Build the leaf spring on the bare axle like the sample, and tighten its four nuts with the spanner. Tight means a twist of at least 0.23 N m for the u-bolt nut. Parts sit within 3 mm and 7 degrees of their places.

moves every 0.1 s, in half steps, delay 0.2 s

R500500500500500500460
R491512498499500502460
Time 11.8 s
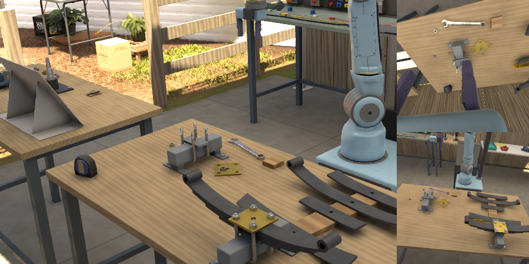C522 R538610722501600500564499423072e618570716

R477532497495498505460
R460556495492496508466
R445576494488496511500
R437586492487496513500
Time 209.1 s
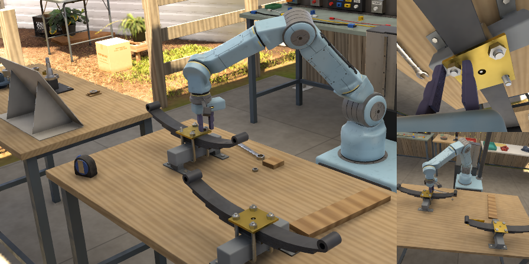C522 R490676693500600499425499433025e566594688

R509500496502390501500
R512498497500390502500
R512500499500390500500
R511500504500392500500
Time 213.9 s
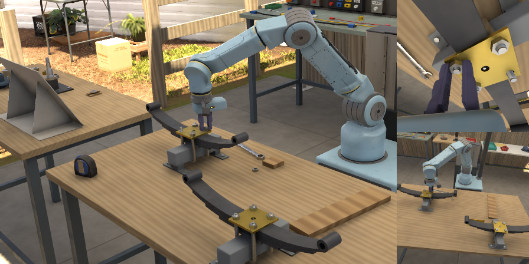C522 R490676695500600500401500486016e565597681

R504504501498612499500
R504504501498608499500
R506504501498612499500
R506504499498610500500
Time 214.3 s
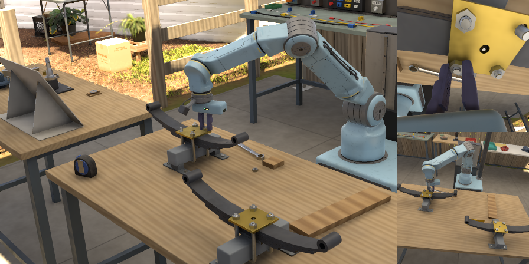C522 R491676697500600500430500571016e565602673

R508504498500610500500
R507504496500610498500
R507504496500606498500
R505504495500590500500
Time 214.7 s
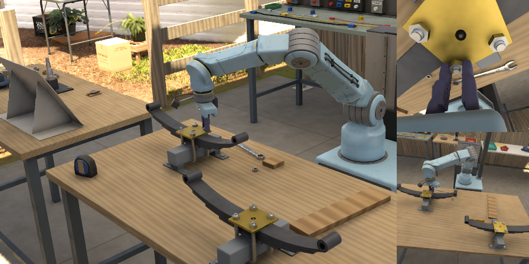C522 R492676697500600500495500600016e565609663

R505504495500568500500
R503504495500536500500
hold
hold
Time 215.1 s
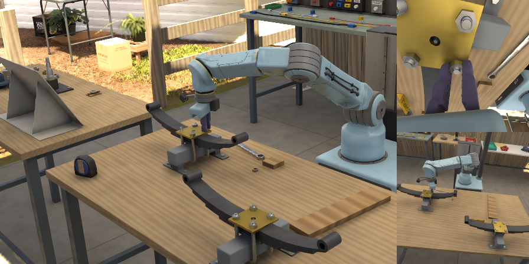C522 R493676697500600500552500585016e564615657

R500500500500500500500
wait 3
R500500500500500500510
R500500500500500500509
hold
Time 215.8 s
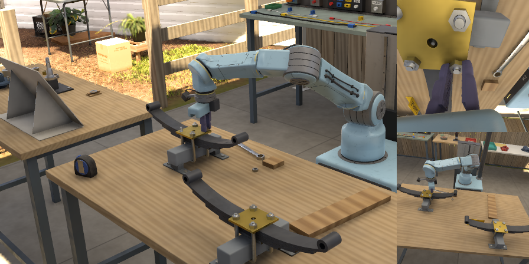C522 R493676697500600500554500584019e564616657

hold
R500500498500496500500
R499502502498476500500
R499504504498450500500
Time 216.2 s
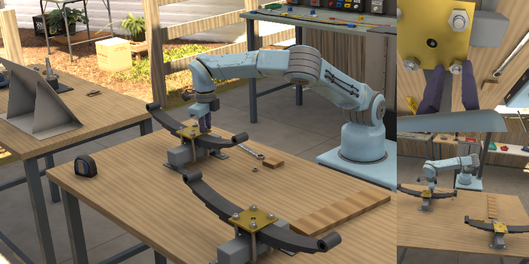C522 R493676697500600500554500584025e564615657

R495504505500420500500
R490500502500398500500
R488500501500388500500
R487500497500384502500
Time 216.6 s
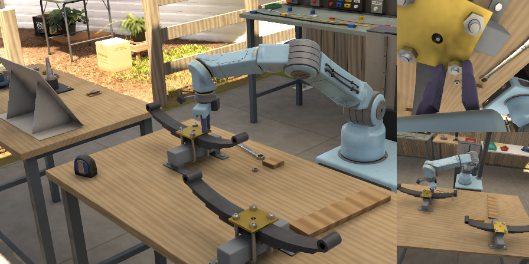C522 R493676698500600500511500599025e564609664

R488500494500384502500
R490500492500386500500
R492500492500386500500
R493500489500386500500
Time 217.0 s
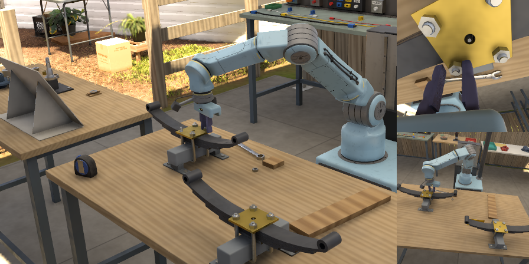C522 R490677697500600500424500565025e565601674

R497500488500384500500
R500500490500386500500
R502498491500386502500
R504498489500386502500
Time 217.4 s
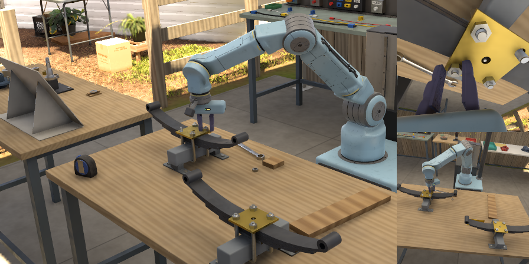C522 R489677694500600499401500485025e565597683

R506500490500386500500
R508500492500386500500
R511500495500386500500
R511500495500386502500
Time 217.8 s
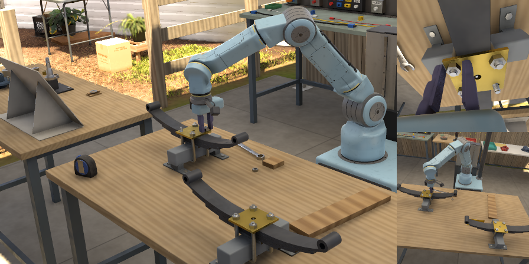C522 R491677693500600499447499415025e565593691

R510500500502386501500
R513500501502384501500
R511500504500386500500
R510500506500388500500
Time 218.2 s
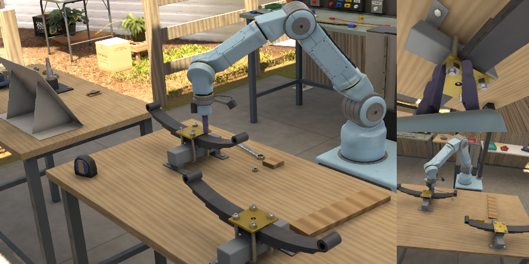C522 R493677692500600500531500405025e567590698

R508500508500388502500
R507498511500390502500
R500500510500404500500
R496500507500424500486
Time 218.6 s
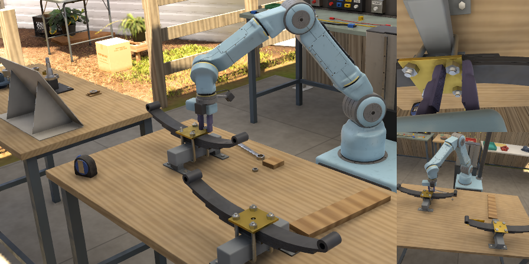C522 R495676693500600500587500450025e567589706

R497500505500454500500
R499500502500482500500
hold
hold
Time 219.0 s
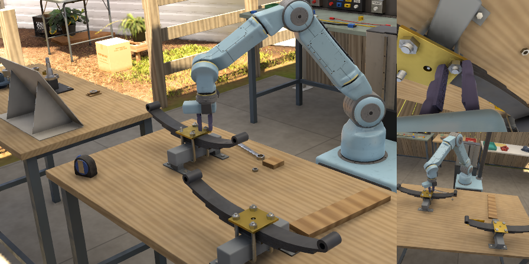C522 R494676695500600499600500496017e566589709

hold
R500500500500502500490
hold
hold
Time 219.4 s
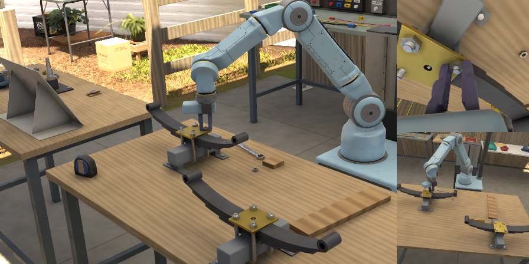C522 R494676695500600499600500496016e566589709

hold
hold
R500500500500520500500
R500500498500546500500
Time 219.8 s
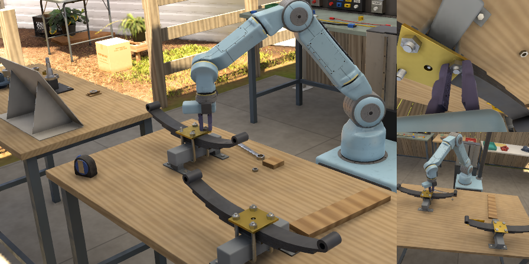C522 R494676695500600499600500496016e566589709

R499500496500574500500
R499500494500598500500
R497500495500608500500
R497500495500610498500
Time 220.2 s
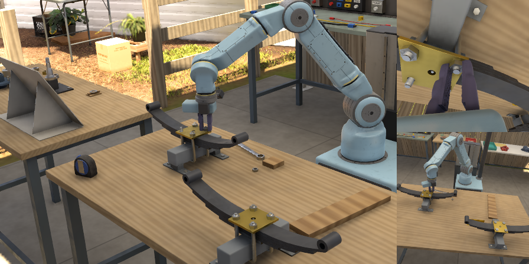C522 R494676694500600500584500446016e566589705

R497502495498612499500
R495502497498610499500
R495502497500610498500
R496502499500610498500
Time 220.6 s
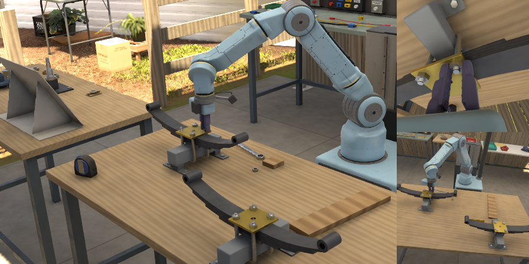C522 R492676693500600500528500404016e566591698

R498502499498588499500e499510467
R500502498498556499500
R501502498498540499500
R501502498498538499500
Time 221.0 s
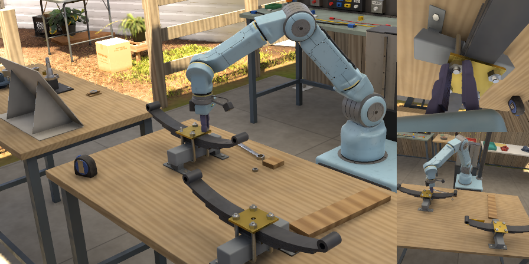C522 R491676694499600500459500409016e566592692

R501502498498538499500
R501502496498538499500
R501502498498560499500
R500502500498590499500
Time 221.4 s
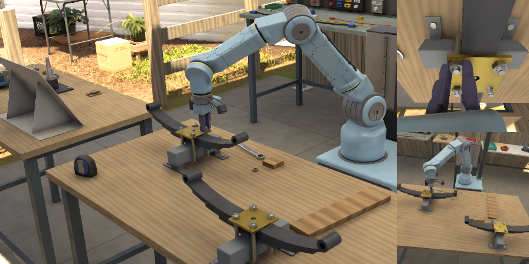C522 R490676694499600500435500424016e566593689

R500502500498608499500
R500502502496610499500
R502502501496610499500
R502502501498610499500
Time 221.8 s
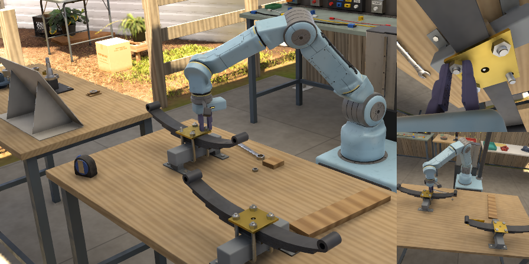C522 R490676696500600500400500491016e565596683

R504502499498612499500
R504502499498612500500
R506504499498610500500
R506504499498610500500
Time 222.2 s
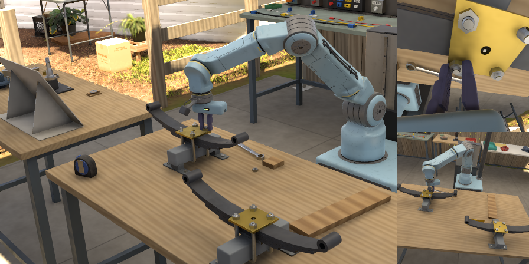C522 R491676697500600500427500568016e565601674

R505504497498610500500e496538448
R505504497498608500500
R505504495498588500500
R503504495500564500500
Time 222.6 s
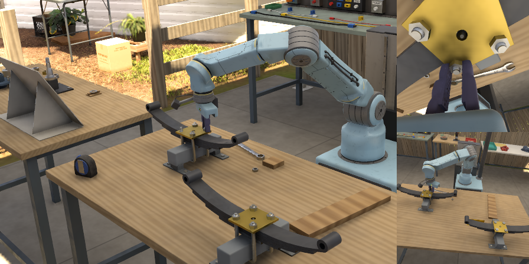C522 R492676698500600500490500600016e565608664

R501504496500552500500
R501504496500546500500
R501504496498544500500
R501504496498544500500
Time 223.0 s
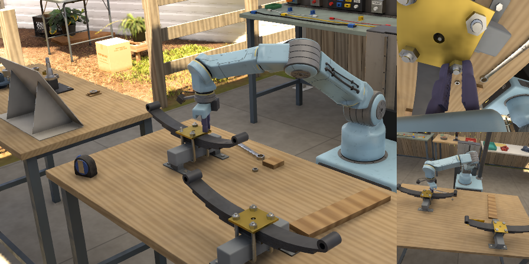C522 R493676697500600500542500591016e564613659

R501504496500530500500
R500504498500512500500
R500504498
hold
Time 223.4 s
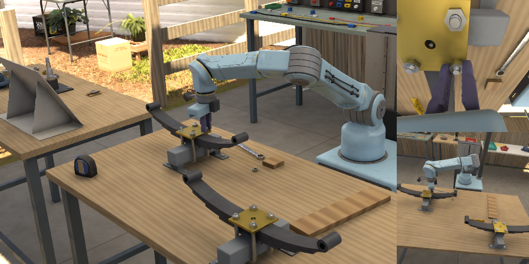C522 R493676697500600500560500580016e564616656

R500500500500500500500
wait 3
R500500500500500500510
hold
hold
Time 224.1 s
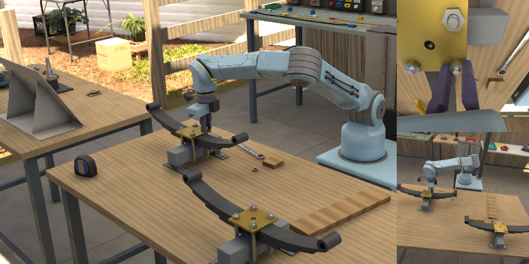C522 R494676697500600500561500579021e564616656

hold
hold
R500488500
R503468503
R505452503500496500500
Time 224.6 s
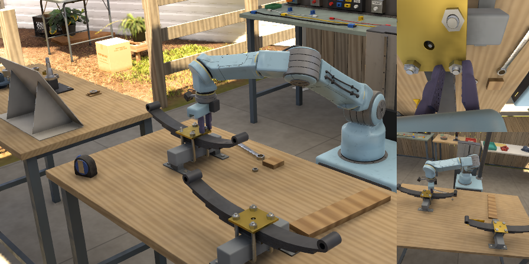C522 R494676697500600500561500579026e564616656

R504450501500492500500
R508464492500474500500
R517484486500446500500
R526496480500422500500
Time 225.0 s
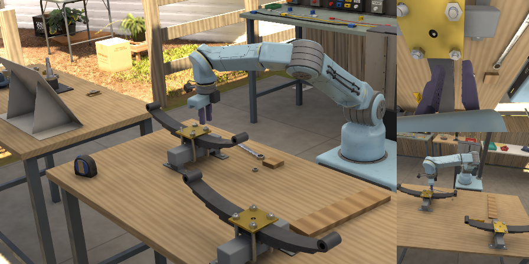C522 R495666697500600500553500585026e567609659

R529498475500408500500
R533498472500400500500
R533500472500400500500
R533500472500400500500
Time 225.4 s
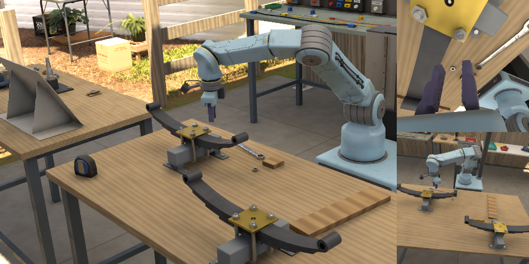C522 R501665691500600500490500599026e576599664

R533498472500398500500
R533498472500398500500
R533498472500400500500
R533500472500400500500
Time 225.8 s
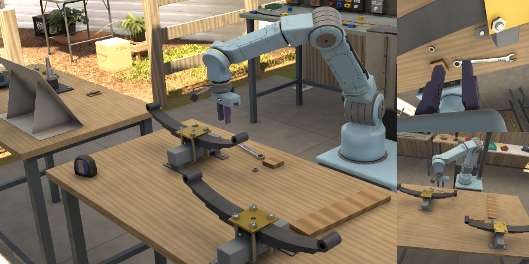C522 R508665685500600500423500564026e585589672

R533500472500400500500
R534500472500398500500
R533498472500398500500
R533498474500400500500
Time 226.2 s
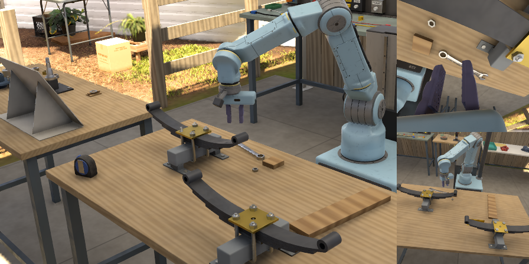C522 R515665679500600499400500493026e591583680

R533500472500400500500
R533500472502400500500
R533500472502400501500
R531512474500408502500
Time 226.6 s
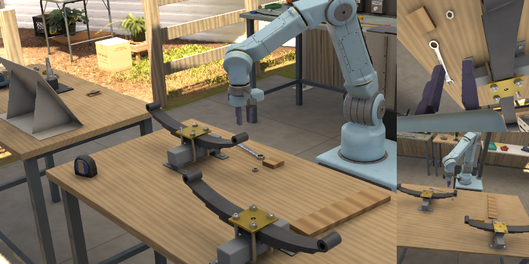C522 R522665673500600499432500426026e595579687

R526528478500422500500
R519554483500440500500
R512576489500460500500
R506590492500476500500
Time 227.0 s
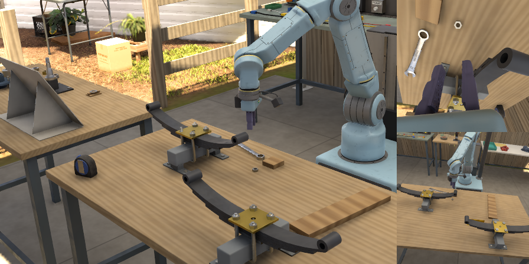C522 R527670668500600500481500402026e595578689

R503592495
R502576500500498500500
R500554502
R500528502
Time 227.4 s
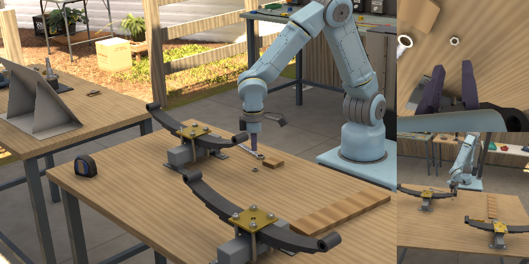C522 R529690667500600500497500400026e587583682

R500510500
hold
hold
R500502500
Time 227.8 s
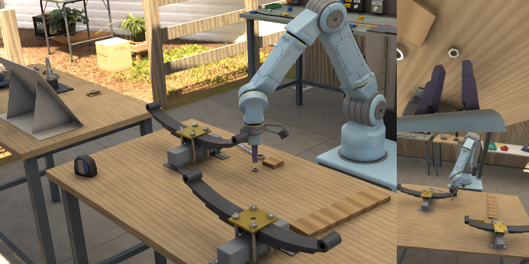C522 R529694667500600500496500400026e585585681

R500514500
R500528502500502500500
R501534504
R501534506500502500500
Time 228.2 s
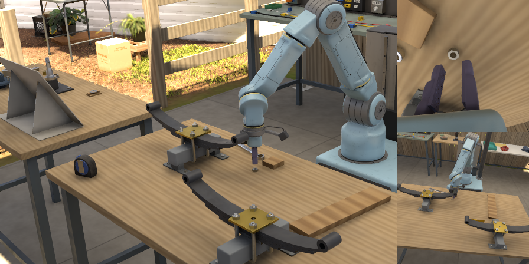C522 R529697667500600500496500400026e583586680

R501528506
R499520504
R500510502
hold
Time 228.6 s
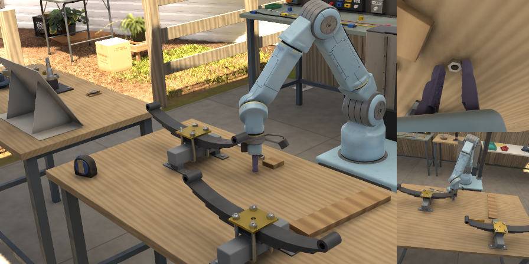C522 R529704669500600500495500400026e579588679

R500500500
R500500500500500500474
hold
hold
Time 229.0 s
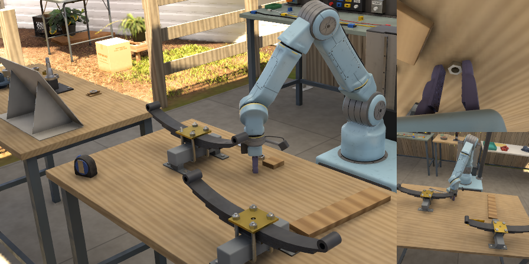C522 R529704669500600500495500400021e579589679

hold
hold
hold
R498496500
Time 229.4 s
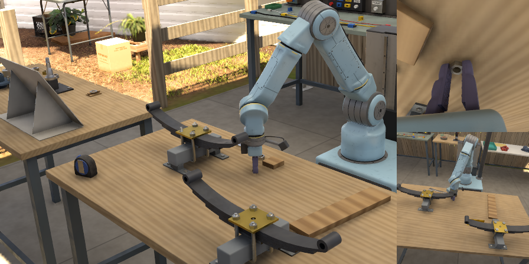C522 R529704669500600500495500400016e579589679

R498482500
R500468500
R502464500
R500472500
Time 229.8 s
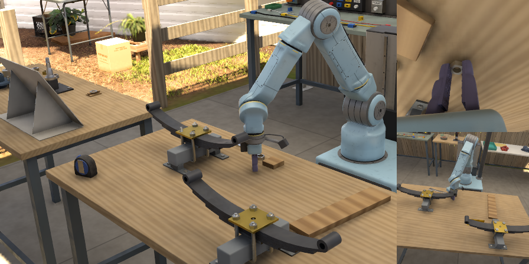C522 R529700669500600500495500400016e581587680

R500484500
hold
hold
hold
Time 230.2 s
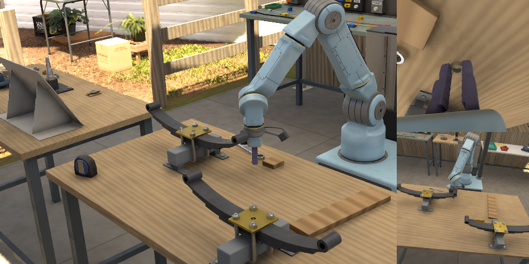C522 R529696669500600500495500400016e584585681

R500478500
R500450500
R497422503500496500500
R491406504500488500500
R478414511500474500500
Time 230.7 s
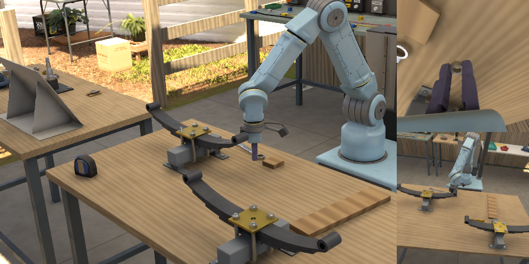C522 R529686669500600500496500400016e589582685

R463432519500458500500
R447456527500440500500
R438476533500426500500
R430490537502420500500
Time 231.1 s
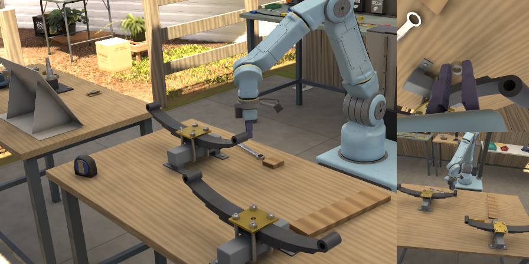C522 R523672672500600499520499402016e590579691

R427496539500416500500
R427498539500414500500
R427498539500414502500e446524516
R425498540500412502500e445528519
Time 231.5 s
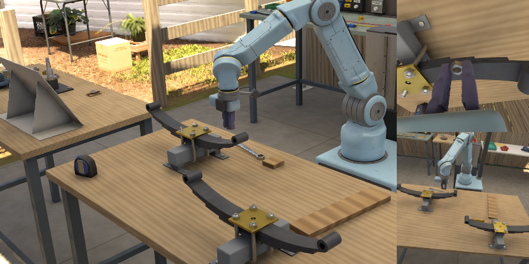C522 R506669681501600500578499438016e578584695

R425498540500412500500
R425498542500412500500
R424498542500408500500
R427498539500412502500
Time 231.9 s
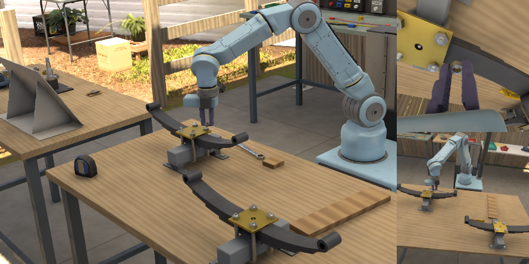C522 R491669689501600500600499491016e565591701

R434498534499422502500
R449502528498438500500
R471510517500464500500
R485516507500482500500
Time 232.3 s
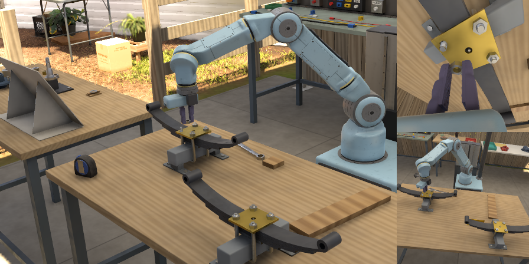C522 R476669698501600500584499554016e554599708

hold
R498504500
hold
hold
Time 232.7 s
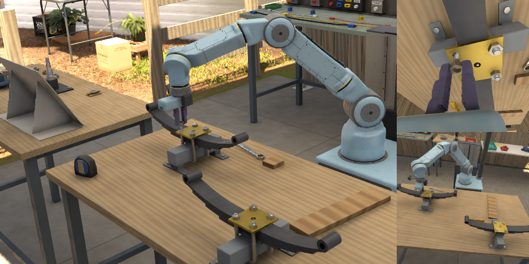C522 R474671699501600500579499561016e552601709

R500508498
R499516496500500502500
R500518498
R500512500
R500512500
